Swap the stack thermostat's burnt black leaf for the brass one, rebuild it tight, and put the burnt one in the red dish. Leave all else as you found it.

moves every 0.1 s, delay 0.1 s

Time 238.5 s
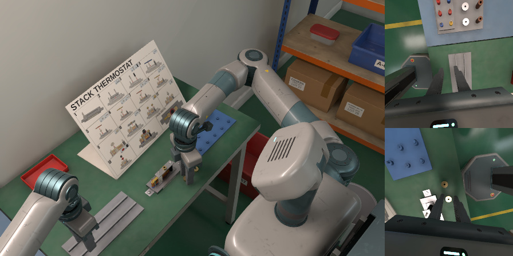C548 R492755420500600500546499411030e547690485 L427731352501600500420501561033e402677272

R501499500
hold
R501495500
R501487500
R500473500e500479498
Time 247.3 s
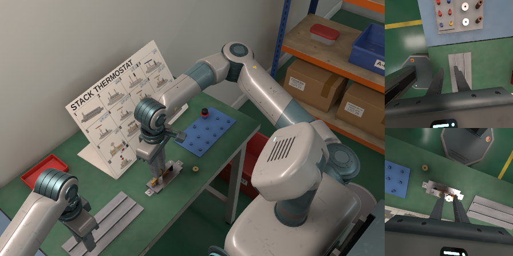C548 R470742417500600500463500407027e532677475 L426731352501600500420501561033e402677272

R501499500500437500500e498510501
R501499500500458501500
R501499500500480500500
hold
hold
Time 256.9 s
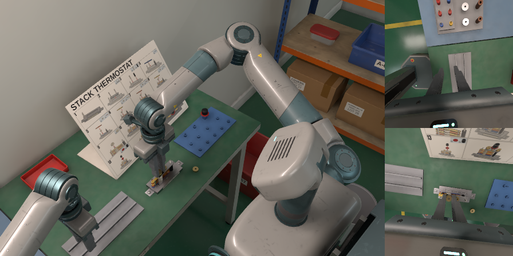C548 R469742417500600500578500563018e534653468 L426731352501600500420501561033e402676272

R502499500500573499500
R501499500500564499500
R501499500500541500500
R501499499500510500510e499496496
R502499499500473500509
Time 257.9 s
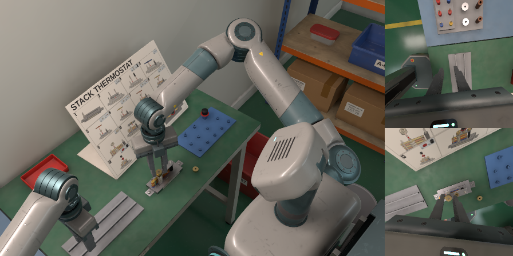C548 R470742417500600500587500548027e534653468 L426731352501600500420501561033e402676272

R501499500500430500500
R501499500500430500500
R501499500500430500500e497519506
R501500500500430500500
R502499499500430500500
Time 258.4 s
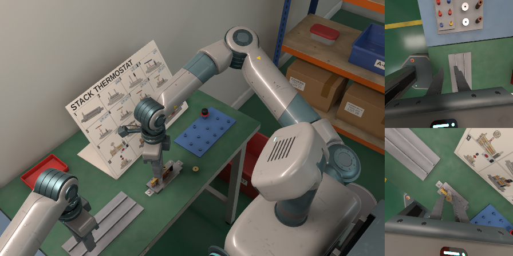C548 R469742417500600500488500599027e533663472 L426731352501600500420501561033e402676272

R502500499499430500500e499516505
R501499500499430500500
R501499500499430500500
R501499500500430501500
R501499500500430501500
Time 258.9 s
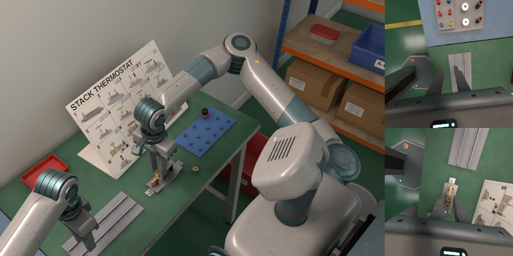C548 R470742417500600500407501538027e533670474 L426731352501600500420501561033e402676272

R502500500500430501500e498514502
R502499500500430500500
R501499500500430500500
R501499500500430500500
R501500500500430500500e497513501
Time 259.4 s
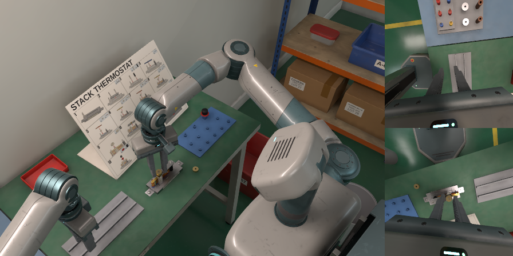C548 R470742417500600500422500437027e532676475 L426731352501600500420501561033e402676272

R502500500500430500500
R501499500500430501500
R501499500500430501500e499509501
R501499500500439500500
R502499500500461500500
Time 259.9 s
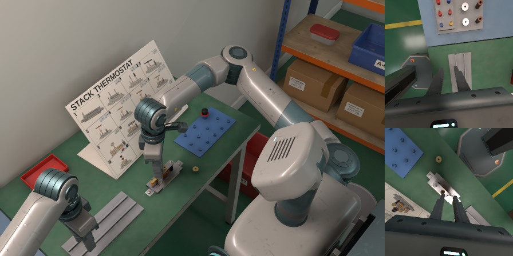C548 R469742417500600500517500401027e531680475 L426731352501600500420501561033e402676272

R502499499500482500500
hold
hold
R501500500
R501500500500500500483
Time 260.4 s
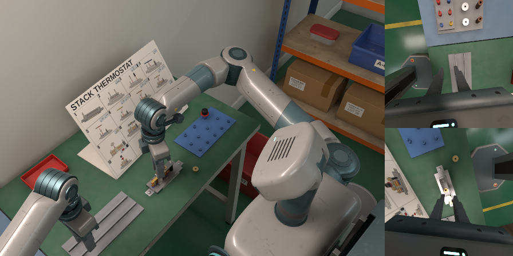C548 R470742417500600500541500409027e531681475 L426731352501600500420501561033e402676272

hold
hold
hold
R501499500500509500500
R501499500500531500500
R501499500500552500500
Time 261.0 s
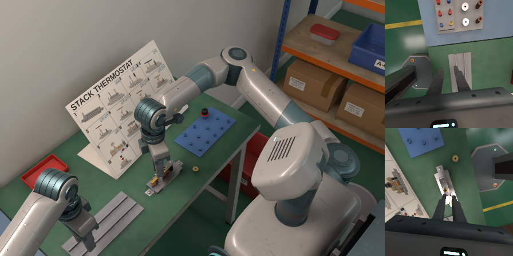C548 R470742417500600500535500406018e531681475 L426731352501600500420501561033e402676272

R501499500500565500500
R502499500500569500500e502488499
R502499500501570500500
R502499500501570500500
R501499500500570500500
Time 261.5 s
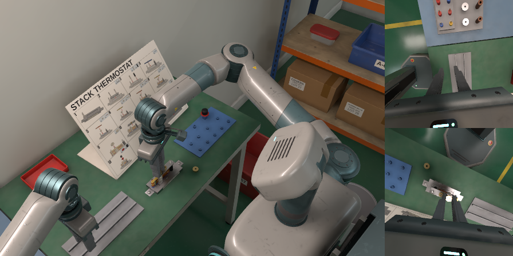C548 R470742417500600500451500413018e532677475 L426731352501600500420501561033e402676272

R501499500500570500500
R501499500500570500500e500488497
R502499500500570500500
R502499500500570500500
R502499500500570500500e502485497
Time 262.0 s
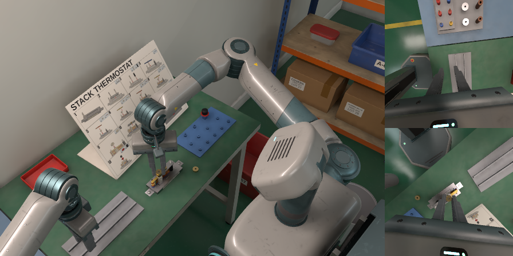C548 R470742417500600500401500511018e533671474 L426731352501600500420501561033e402676272

R501499500500570500500
R501499500500570500500
R501499500500570500500
R501499500500570500500e501484495
R502499500500570500500
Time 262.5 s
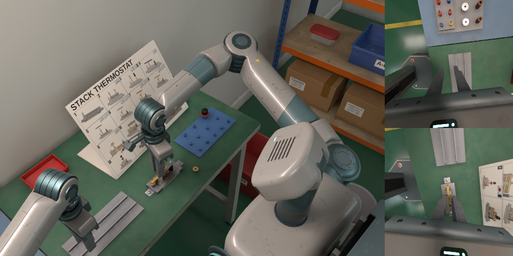C548 R470743417500600500462500592018e533664472 L426731352501600500420501561033e402676272

R502499500500570500500
R502499500500570500500
R501499500500570500500e499481491
R501499500500571499500
R501499500500572499500
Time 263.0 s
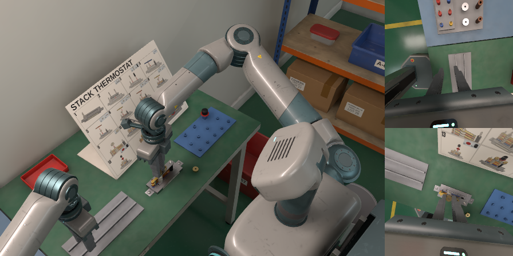C548 R470743417500600499563501578018e534655469 L426731352501600500420501561033e402676272

R502499500501573499500
R502499500501573500500
R502499500501564500500
R501499500500541500500
R501499500500510500510
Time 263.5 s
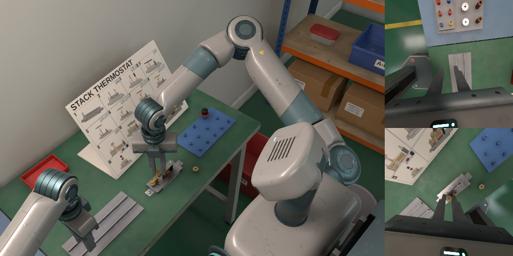C548 R470743417500600500599500485018e534647465 L426731352501600500420501561033e402676272

R501499500500473500509e499508504
R501499500500446500500
R501499500500432500500
R502499499500428500500
R502499500500428500500
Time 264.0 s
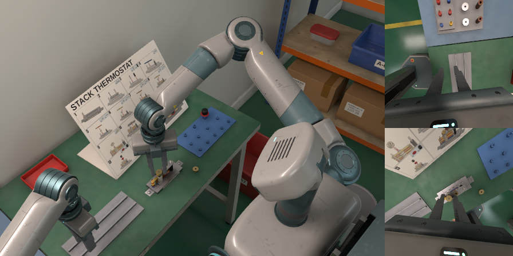C548 R469742417500600500592500539027e534653468 L426731352501600500420501561033e402676272

R502500500500429500500e498521509
R501500500500430500500
R501499500499430501500
R501499500499430501500
R502499500500430500500e499518506
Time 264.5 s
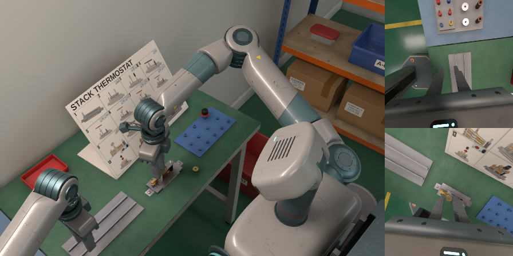C548 R470742417500600500520500598027e533660471 L426731352501600500420501561033e402676272

R501500500500430500500
R501499500500430500500e498513503
R501499500500430500500
R502499500500430500500
R502500500500430500500
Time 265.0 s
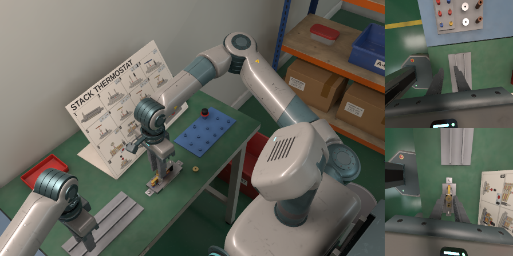C548 R470742417500600500424500565027e533667473 L426731352501600500420501561033e402676272

R501500500500430500500
R501500500499430500500e499513503
R501499500499430500500
R501499500500430501500
R501499500500430501500
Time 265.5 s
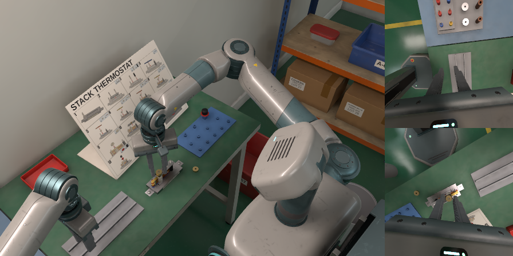C548 R470743417500600500406500465027e532674474 L426731352501600500420501561033e402676272

R502499499500430500500
R502499500500430500500
R501499500500430500500e497511500
R501500500500430501500
R501499500500439501500
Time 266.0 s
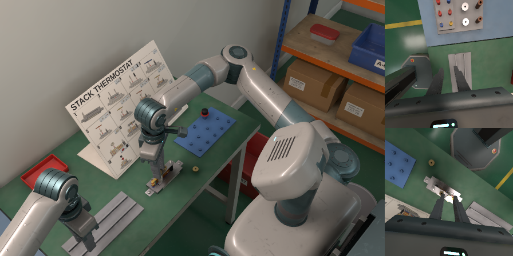C548 R470743417500600500486500401027e532680475 L426731352501600500420501561033e402676272

R502499499500461500500
R502499500500482500500
hold
hold
R501499500
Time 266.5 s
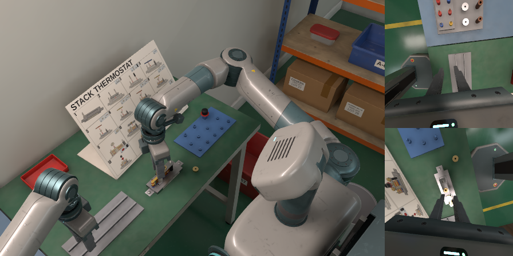C548 R470743417500600499541500409027e531682475 L426731352501600500420501561033e402676272

R501499500500500500473
hold
hold
hold
R501499500500509500500
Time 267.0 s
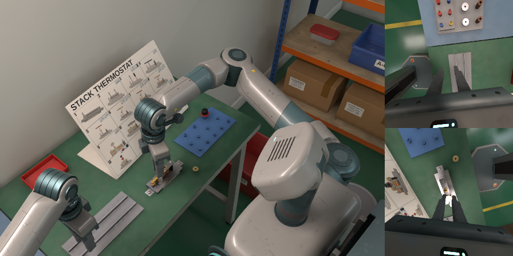C548 R470743417500600499541499409019e531682475 L426731352501600500420501561033e402676272

R501499500500531500500e500494499
R501499500501553500500
R501499500501565500500
R502499500500569500500
R502499500500570500500e502488499
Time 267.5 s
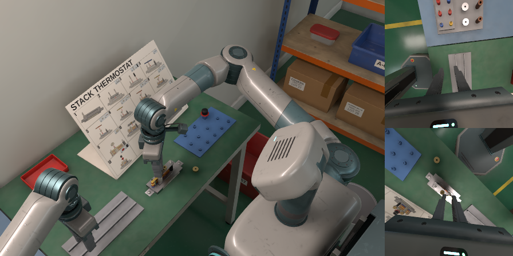C548 R469743417500600500481500402019e531679475 L426731352501600500420501561033e402676272

R502499500500571500500
R502499500500570499500
R502499500500570499500
R501499500500570499500e500487497
R501499500501571499500
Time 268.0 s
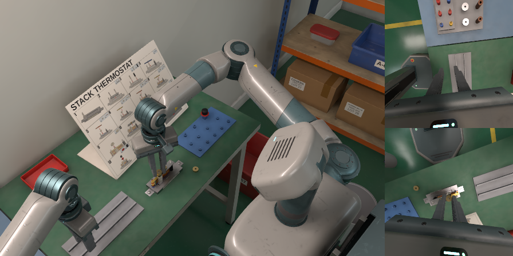C548 R470743417500600499402500480019e533673475 L426731352501600500420501561033e402676272

R502499500501571499500
R502499500501571500500
R502499500500570500500e502487497
R502499500500570500500
R502499500500570500500
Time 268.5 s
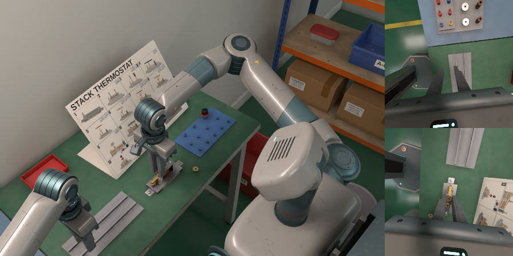C548 R470743417500600500436500577019e533667473 L426731352501600500420501561033e402676272

R502499500500570500500
R501499500500570500500e500483494
R501499500500571500500
R501499500500571500500
R502499499500571500500
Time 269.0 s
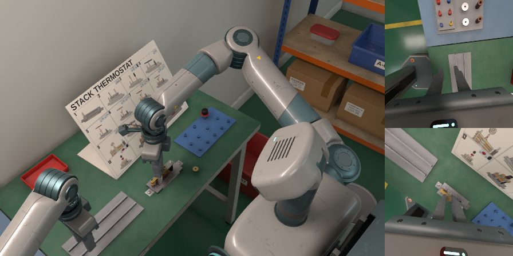C548 R469743417500600500537500593019e534659471 L426731352501600500420501561033e402676272

R502499499500570499500e499481491
R502499499500562499500
R501499500500540500500
hold
R501499501500505500500
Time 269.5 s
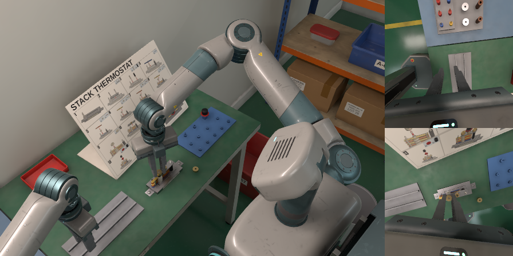C548 R470743417500600500591500542018e534653468 L426731352501600500420501561033e402676272

hold
hold
R502499500501524500500
R502499500501545500500
R502499500500542500500
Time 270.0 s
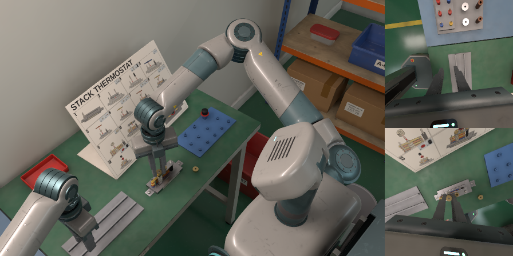C548 R470743417500600500598500519018e534651467 L426731352501600500420501561033e402676272

R502499500500524500500
hold
hold
hold
R501499500500515500500
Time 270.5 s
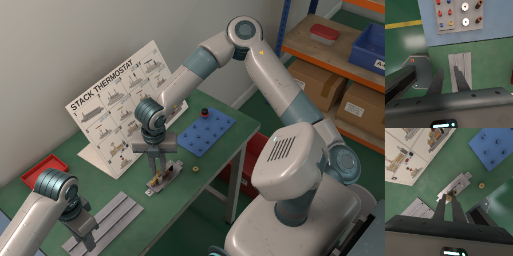C548 R470743417500600500600500499018e534649466 L426731352501600500420501561033e402676272

R501499500500529500500
R501499500500539499500
R502499500500540499500
R502499500500528500500
R502499500500515500500
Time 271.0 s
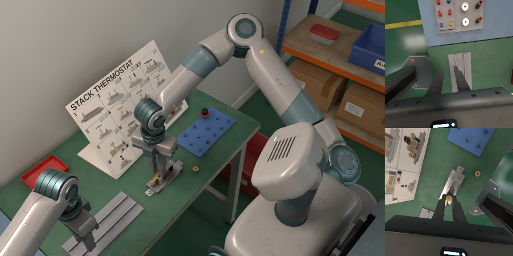C548 R470743417500600500590500457019e534646464 L426731352501600500420501561033e402676272

hold
hold
hold
R501499500500500500511
hold
hold
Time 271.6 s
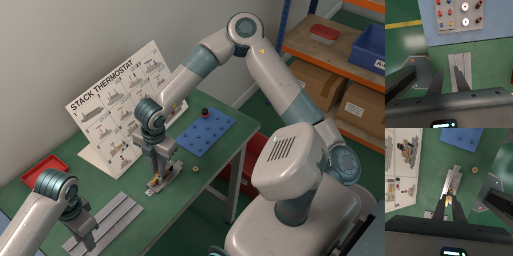C548 R470743417500600500587500450030e534645464 L426731352501600500420501561033e402676272

hold
R502496500500494500500
R502491500500482500500
R505488501500466501500e505504506
R510489503500449501500
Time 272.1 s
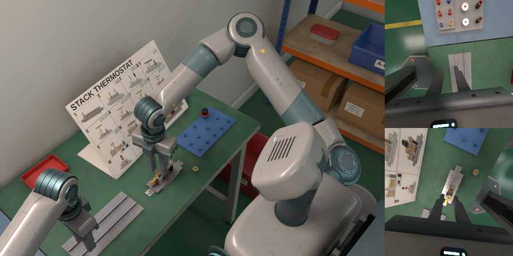C548 R470740417500600500594500467030e535646465 L426731352501600500420501561033e402676272

R515492505500438501500
R517496506500432500500
R518498507500431500500
R518500507500431500500
R518500507500431500500e513520516
